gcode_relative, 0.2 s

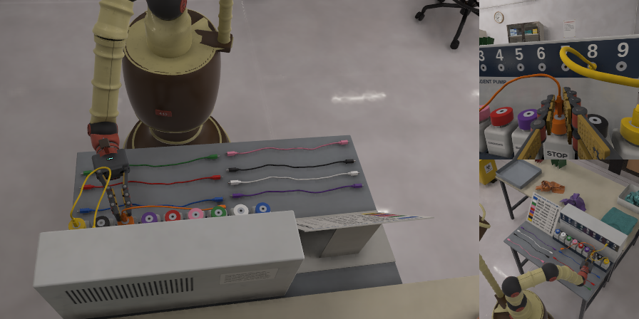R 735 15 874, 90 44 0, 44 -90 1, 14. Base. Camera 1243 291 1904, -57 1 -82, -10 99 8

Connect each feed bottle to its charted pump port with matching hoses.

G91 G1 X0.4 Y0.8 Z-1.9 A0.0 B0.0 C0.0 S0.0
